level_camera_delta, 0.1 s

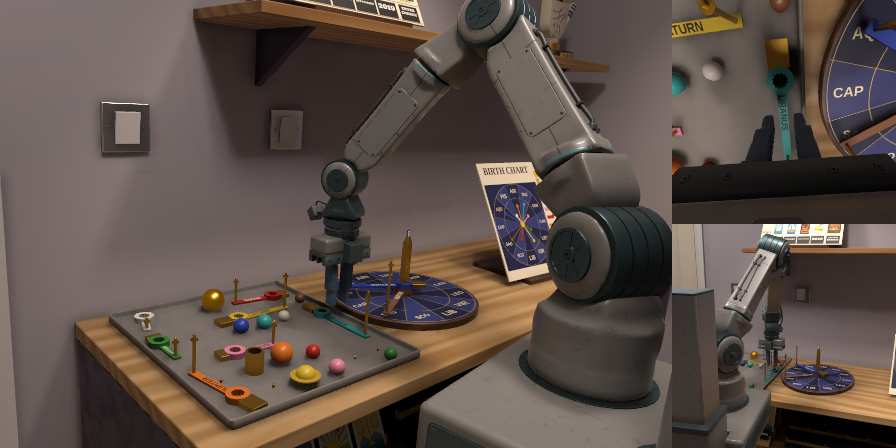R 26 366 1004, 0 100 0, 75 0 66, 21. Base. Camera 423, 1 22 98, 100 -6 0

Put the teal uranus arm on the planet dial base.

R498529500 B500500500
